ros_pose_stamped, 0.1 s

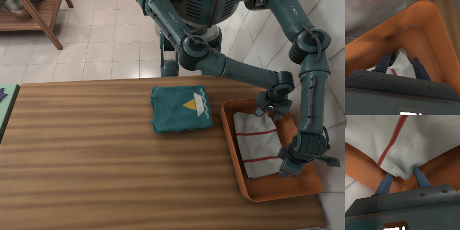R 474 228 38, 15 25 -96, -66 -69 -28, 58. L 683 228 35, 20 25 -95, 74 -67 -2, 58. Base. Camera 709 -225 665, -41 8 -91, 12 99 3
right_pose: {position: {x: 0.4744, y: 0.2277, z: 0.0378}, orientation: {x: -0.920, y: 0.363, z: -0.023, w: 0.146}}
right_gripper: {position: 0.0580}
left_pose: {position: {x: 0.6828, y: 0.2276, z: 0.0349}, orientation: {x: -0.903, y: -0.398, z: -0.145, w: 0.074}}
left_gripper: {position: 0.0584}
base: {forward: 0.0000, left: 0.0000, turn_left: 0.000}

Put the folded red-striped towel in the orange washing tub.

right_pose: {position: {x: 0.4744, y: 0.2278, z: 0.0448}, orientation: {x: -0.920, y: 0.363, z: -0.024, w: 0.145}}
left_pose: {position: {x: 0.6828, y: 0.2276, z: 0.0409}, orientation: {x: -0.903, y: -0.398, z: -0.145, w: 0.074}}
base: {forward: 0.0002, left: 0.0002, turn_left: 0.000}
